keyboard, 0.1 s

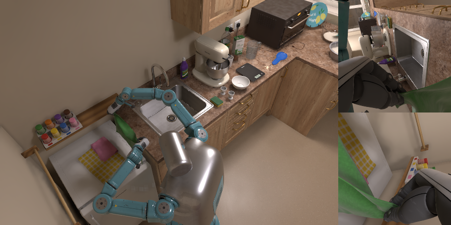R -473 1258 1117, -29 88 36, -78 0 -63, 0, tips 13 39 126, 19 51 126, 5 49 125. L -271 1257 867, -52 57 64, -78 -1 -63, 0, tips 15 -45 125, 25 -50 126, 4 -51 125. Base. Camera 2399, -5 75 66, 100 6 0

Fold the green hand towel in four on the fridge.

R> d2 f3 w4 L> d4 f2 w1
